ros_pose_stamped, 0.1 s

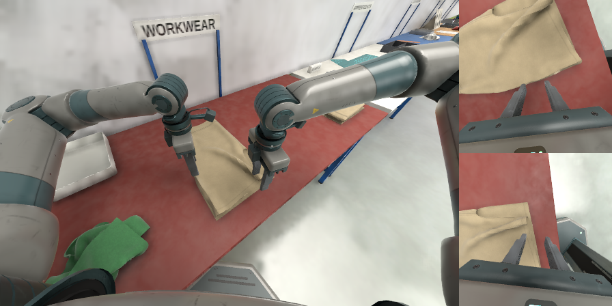R 416 -67 103, 3 -3 -100, -92 -38 -2, 50. L 451 159 103, 3 -3 -100, -93 -37 -1, 51. Base. Head 5 47. Camera 135 7 520, 68 6 -73, 8 -100 0
right_pose: {position: {x: 0.4160, y: -0.0674, z: 0.1031}, orientation: {x: 0.832, y: -0.555, z: 0.021, w: 0.004}}
right_gripper: {position: 0.0498}
left_pose: {position: {x: 0.4509, y: 0.1591, z: 0.1027}, orientation: {x: 0.828, y: -0.561, z: 0.021, w: 0.006}}
left_gripper: {position: 0.0505}
base: {forward: 0.0000, left: 0.0000, turn_left: 0.000}
head: {pan: 0.085, tilt: 0.819}

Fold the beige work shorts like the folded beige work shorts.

right_pose: {position: {x: 0.4158, y: -0.0818, z: 0.0984}, orientation: {x: 0.791, y: -0.611, z: 0.022, w: -0.006}}
left_pose: {position: {x: 0.4382, y: 0.1466, z: 0.0984}, orientation: {x: 0.788, y: -0.616, z: 0.021, w: -0.004}}
base: {forward: -0.0001, left: 0.0002, turn_left: 0.000}
